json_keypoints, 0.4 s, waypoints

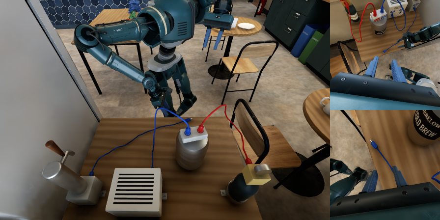R 251 -364 856, 39 17 -90, 51 -86 6, 42. L 353 -167 1180, 7 -48 -88, -99 -13 0, 36. Base. Camera 618 -795 1487, -44 50 -74, 78 63 -4
{"right": {"points": [204.5, -384.1, 964.1, 235.5, -337.0, 853.7, 267.1, -390.4, 857.4]}, "left": {"points": [345.5, -109.4, 1285.5, 325.4, -170.7, 1180.5, 381.3, -163.1, 1180.5]}, "base": [0.0, 0.0, 0.000]}

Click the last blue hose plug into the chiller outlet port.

{"right": {"points": [300.5, -310.4, 917.4, 320.0, -253.8, 808.8, 359.7, -301.6, 808.8]}, "left": {"points": [345.5, -109.5, 1285.4, 325.3, -170.8, 1180.3, 381.1, -163.3, 1180.3]}}
